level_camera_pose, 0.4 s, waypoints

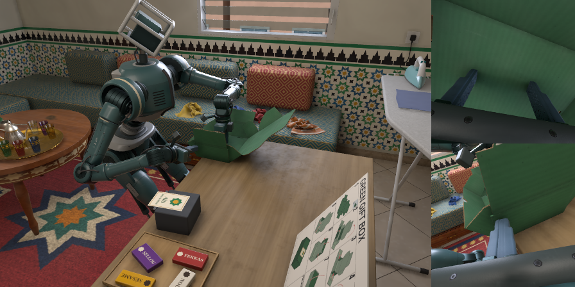R -102 668 1216, 65 23 73, 75 0 -66, 0. L 20 710 1322, 1 100 0, 31 0 95, 80. Base. Camera 725, -1 47 88, 100 2 0
R474667554565523573575500434000 L505678581501600500531500595080 B500500500

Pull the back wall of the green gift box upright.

R463670552574517565566498425000 L506677580501600501538499593080
